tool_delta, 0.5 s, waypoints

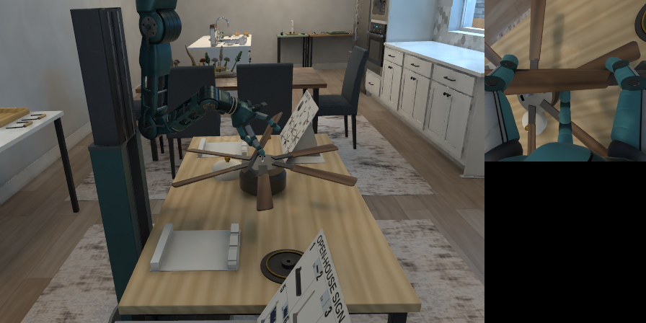R 45 456 1311, 47 88 5, -75 43 -51, 104, tips 0 -87 150, 67 39 153, -14 8 155. Base. Camera 723, -1 37 93, 100 3 0

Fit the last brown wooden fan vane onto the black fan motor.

R357384534501479463485t500502501i496498502m512493494 B500500500
